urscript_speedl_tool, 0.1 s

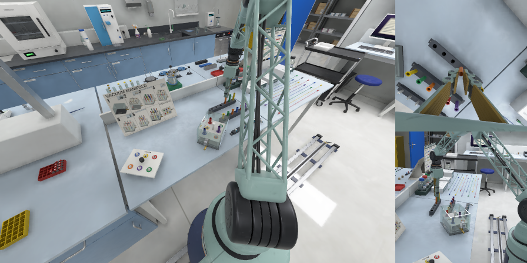R 240 600 961, 0 100 0, 40 0 92, 14. Base. Head -33 48. Camera 727, 0 74 67, 100 0 0

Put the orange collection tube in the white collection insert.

speedl(in_tool([0.002, -0.007, -0.184, 0.00, 0.00, 0.00]), a=5)
rq_move(255)
set_base([0.000, 0.000, 0.00])
set_head([0.00, 0.00])
